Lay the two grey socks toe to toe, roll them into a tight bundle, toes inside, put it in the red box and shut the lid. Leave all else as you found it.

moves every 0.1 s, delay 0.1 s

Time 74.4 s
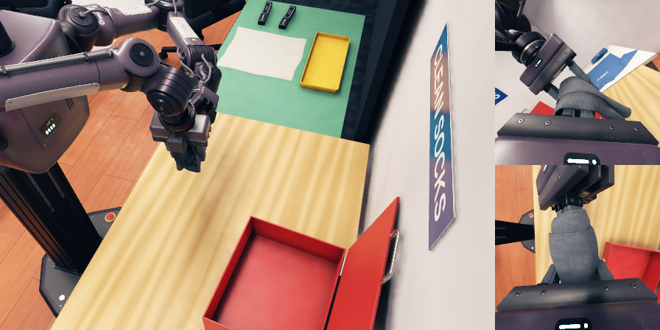C551 R470668391502599517599500487054e399586341 L470661394487500401438578508006e439664530

hold
hold
R501500499500501499490 L495500499500502500500
R501500499500501499490
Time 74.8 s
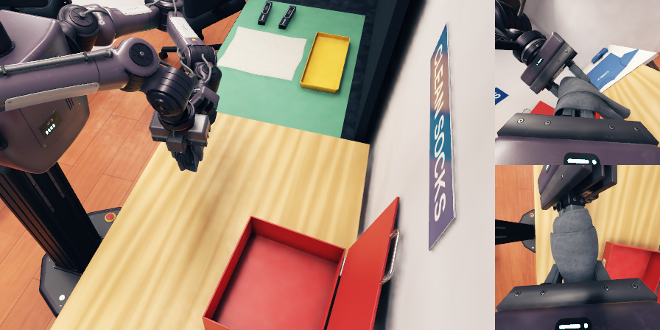C551 R470668391501599517599501487045e399586341 L470661394488500401438578507006e439664530

R501501499500501499490
R501501498500500499490
R501500498500500499490
R502500499500501499490
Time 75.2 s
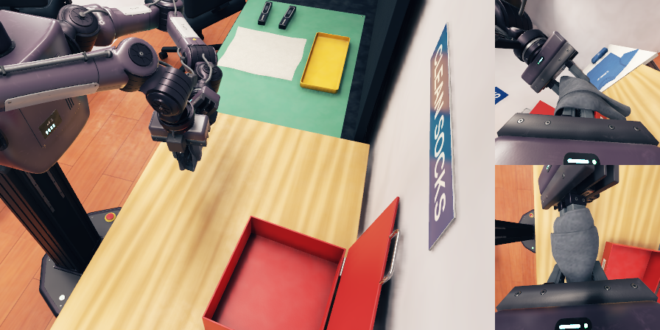C551 R470668391502599517599501487038e399586341 L470661394488500401438578508006e439664530

R502500499500501499490
R502500500500501499490
R501500501500500499490
R500500501500500500490
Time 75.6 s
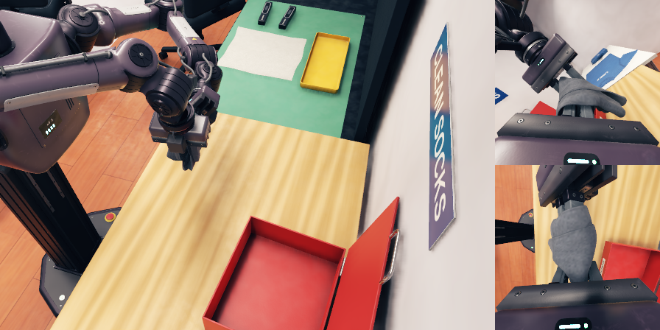C551 R470668391502599516599500487025e399586341 L470661394487500401438578508006e439663530

R500500501501501500490 L495501496
R500500502501501499490
R500500502500500499490
R499499502500500500490
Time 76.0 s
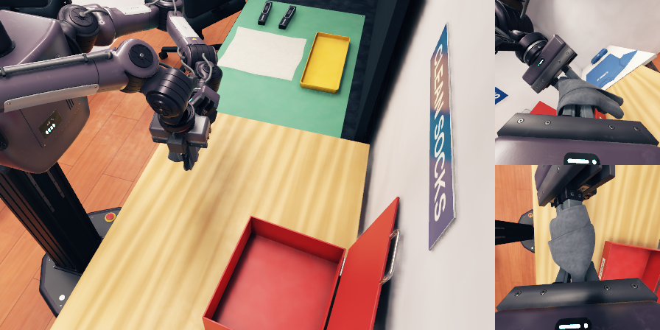C551 R470668390503599517599500486020e399586341 L470661394487500401438578508006e439663530

R499499502500500500490
R500500502501500500490
hold
hold
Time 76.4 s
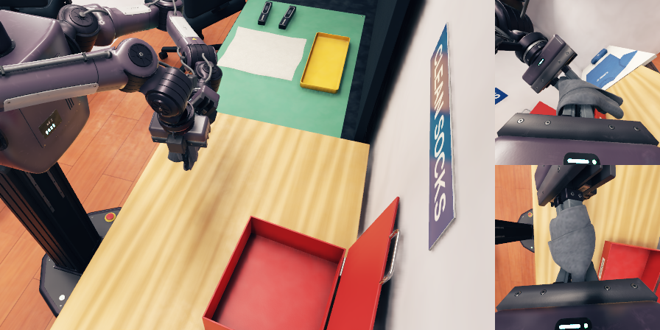C551 R470668390502599517599500486019e399586341 L470661394487500401438578508006e439663530

hold
L495501497499501495510
L495501498499501489504
L495501499498501486500
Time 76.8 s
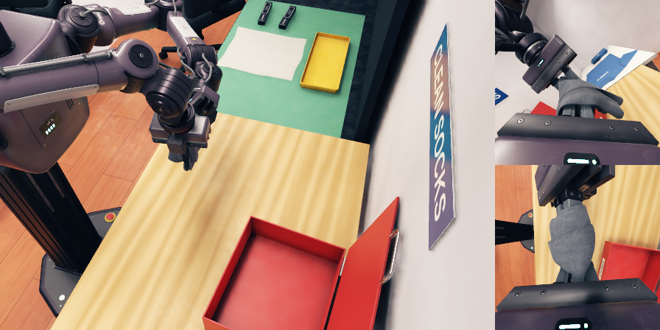C551 R470668390502599517599500487019e399586341 L470661394487500401441581507006e439663531

L496501500498501484500
L497501503498501484500
R499500501500500500491 L498501508498501486500
R499500500500500500492 L499501515499500489500
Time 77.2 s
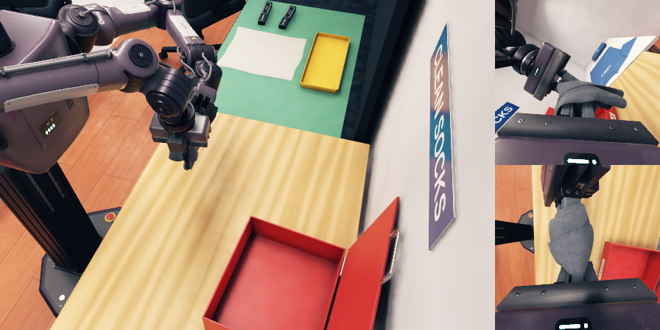C551 R471668391503598517599500487016e399586341 L470661396487499401460592505011e437662532

R498500498500501500492 L502501522500500493500
L504501530
L505501535500500499500
L504501534
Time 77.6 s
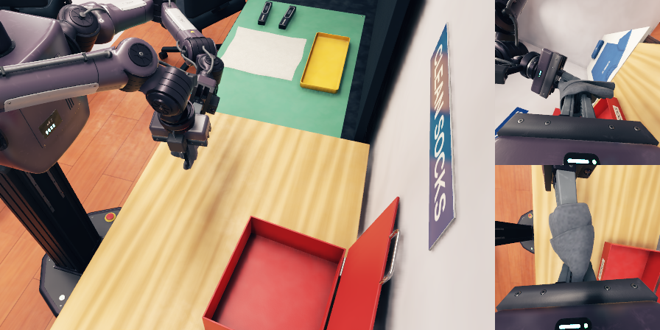C551 R470668391503598517599500486014e399586341 L471661407486500401468595504010e429657539

L503501529
L501501519
R499501499500500500500 L500500508
L499500502
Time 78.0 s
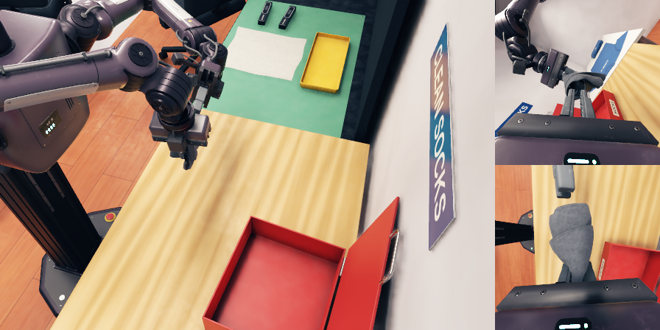C551 R470668391503599517599500486014e399586341 L472661418486500401468595504010e424652543

L499501500
hold
hold
hold
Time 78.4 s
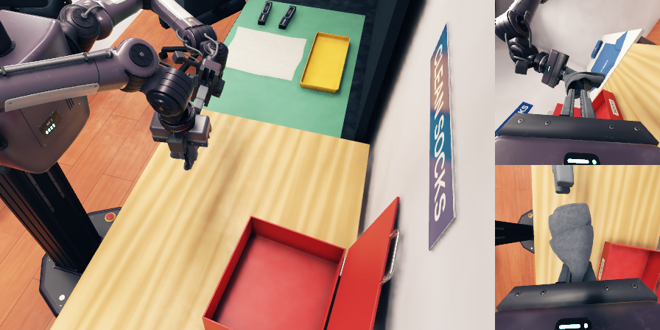C551 R471668391503599517599500486014e399586341 L473661418486500401468595504010e423652543

hold
L498501498
L498501497
hold
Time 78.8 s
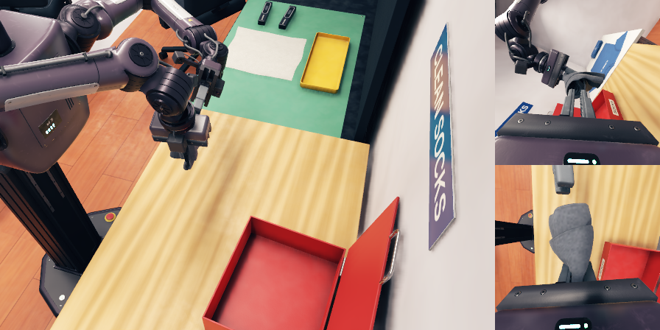C551 R471668391503599517599500486014e399586341 L472661418486500401468595504010e424653543

L498500499
hold
hold
R506504491499501499500 L500501507500500499530
R516509480499502498500 L501501515
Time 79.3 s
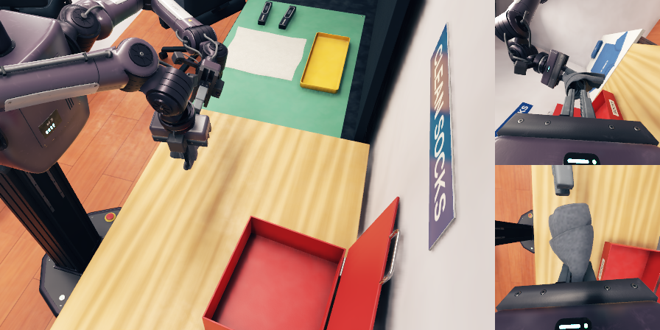C551 R472669390503599516599499486014e399587341 L472661419486500401468595504010e423652543

R527515469499503497500 L502501520
R535519461498504496500e521519494 L502500520
R539521456497505496500e526528489 L501500518
R540522453497506495500e526530491 L501501514
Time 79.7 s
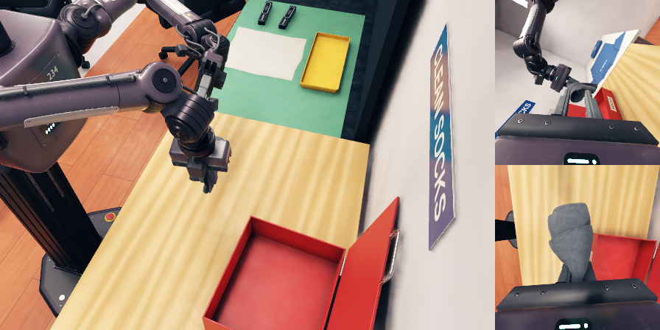C551 R487676374508599513598494480014e407595338 L474661428486500401469595504040e418648546

R540522453497505495500e525532494 L500501508
R539521453497505495500e526534498
R539522454497506495500e526534503
R540523455497506495500e526534510
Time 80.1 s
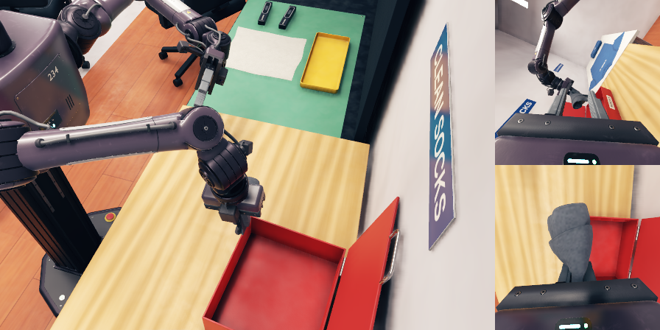C551 R505686354515598509596488473014e418609336 L474661430486500401468595504040e417647546

R539526456497505495500e526537516
R535531460497505495500e526542521
R526537469497504496500e522543519
R517542480498503497500 L498500500500500500500
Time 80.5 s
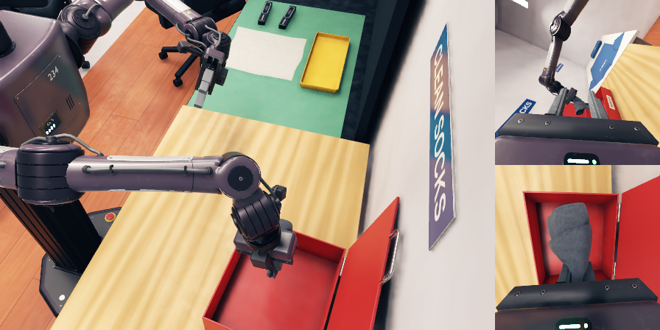C551 R520700337521598504593482468014e428626344 L474661430486500401468595504040e416647546

R509546489499502497500
R503548496
R498548499
R496544500
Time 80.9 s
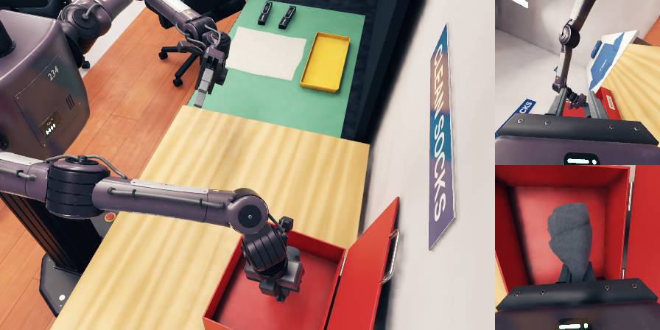C551 R523720334522597502592480467014e431639345 L474661430486500401468595504040e416646546

R491534502 L499500499
R485524504
R482517506
R482515506
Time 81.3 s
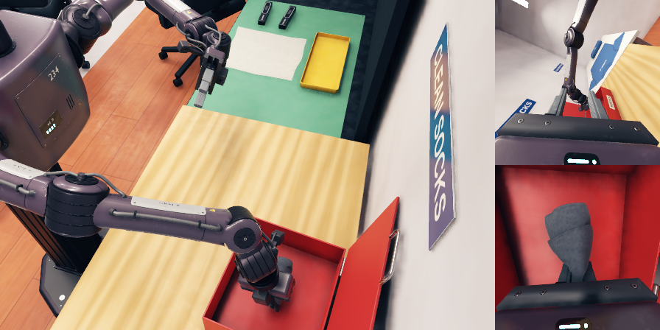C551 R518732336523597502592479467014e429642338 L474661430486500401468595504040e416646546

R484512505
R487509504
R491506502
R495505501
